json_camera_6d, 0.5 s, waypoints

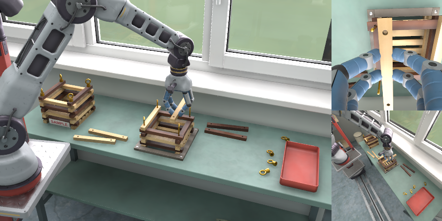R 45 -2 1368, 0 85 52, -94 -18 30, 12, tips 18 -14 146, 18 14 146, -18 14 146, -18 -14 146. Base. Camera 1584, 0 -86 -52
{"arm": {"position": [0.045, -0.002, 1.368], "rotation": [-0.348, 0.487, -0.801, -0.937, -0.181, 0.298], "gripper": 0.012, "thumb": [0.018, -0.014, 0.146], "index": [0.018, 0.014, 0.146], "middle": [-0.018, 0.014, 0.146], "ring": [-0.018, -0.014, 0.146]}, "base": [0.000, 0.000, 0.000]}

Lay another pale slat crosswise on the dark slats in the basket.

{"arm": {"position": [0.063, 0.004, 1.365], "rotation": [-0.352, 0.487, -0.800, -0.936, -0.180, 0.302], "gripper": 0.000, "thumb": [0.018, 0.003, 0.138], "index": [0.018, -0.011, 0.134], "middle": [-0.018, -0.010, 0.134], "ring": [-0.018, 0.010, 0.134]}, "base": [0.000, 0.000, 0.000]}
